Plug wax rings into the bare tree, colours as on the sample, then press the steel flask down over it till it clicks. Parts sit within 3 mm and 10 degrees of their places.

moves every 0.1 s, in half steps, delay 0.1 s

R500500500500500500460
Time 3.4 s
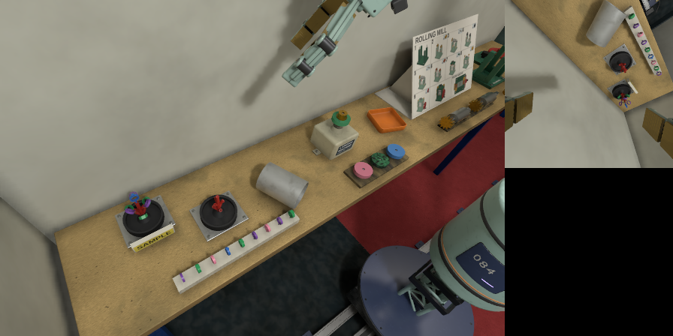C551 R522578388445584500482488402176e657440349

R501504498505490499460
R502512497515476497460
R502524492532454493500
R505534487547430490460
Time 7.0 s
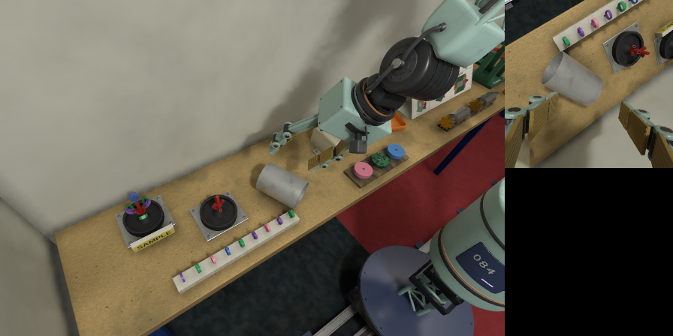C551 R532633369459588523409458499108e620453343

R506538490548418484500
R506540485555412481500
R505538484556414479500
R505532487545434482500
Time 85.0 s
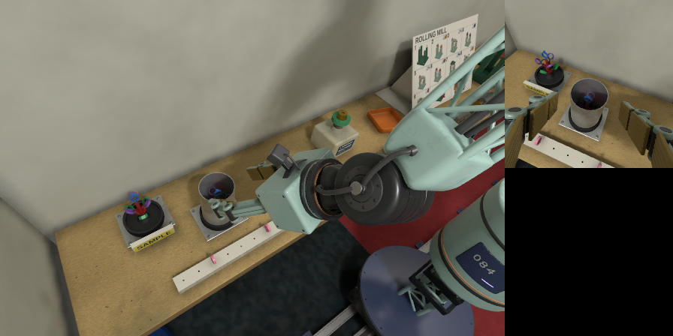C551 R496626337447571546566500575108e601465312

done
